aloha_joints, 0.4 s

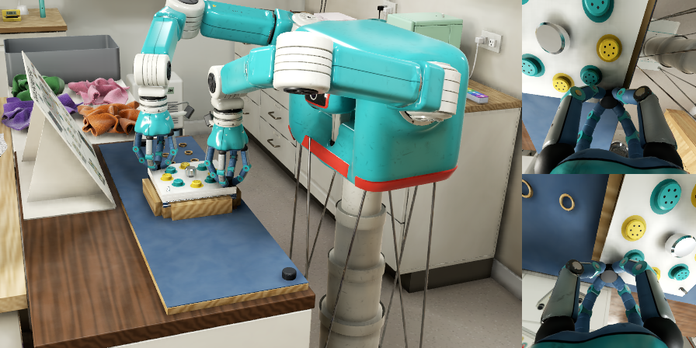R joints 99 36 -93 84 105 -75 7, 492 -89 82, 0 0 -100, 53 85 0, 17, tips 0 -15 121, 15 0 121, 0 15 121, -15 0 121. L joints 105 35 -94 108 -78 69 -38, 372 46 82, 0 0 -100, -62 -78 0, 17, tips 0 15 121, 15 0 121, 0 -16 122, -15 0 121. Torso joints 447. Base. Camera 847 1300 656, -37 -84 -39, -92 39 3
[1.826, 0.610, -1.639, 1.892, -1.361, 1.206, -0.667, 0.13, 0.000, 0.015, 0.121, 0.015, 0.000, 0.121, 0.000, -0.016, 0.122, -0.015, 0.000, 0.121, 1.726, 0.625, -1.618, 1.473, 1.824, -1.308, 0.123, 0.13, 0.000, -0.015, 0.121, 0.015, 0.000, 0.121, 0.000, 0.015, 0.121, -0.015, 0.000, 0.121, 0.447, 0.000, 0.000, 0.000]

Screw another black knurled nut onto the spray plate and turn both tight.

[1.775, 0.620, -1.577, 1.894, -1.401, 1.259, -1.479, 0.01, 0.000, -0.004, 0.109, -0.011, 0.000, 0.102, 0.000, 0.013, 0.101, 0.013, 0.000, 0.101, 1.780, 0.621, -1.692, 1.470, 1.887, -1.264, 0.964, 0.02, 0.000, 0.008, 0.105, -0.019, 0.000, 0.095, 0.000, -0.019, 0.094, 0.019, 0.000, 0.094, 0.447, 0.000, 0.000, 0.000]
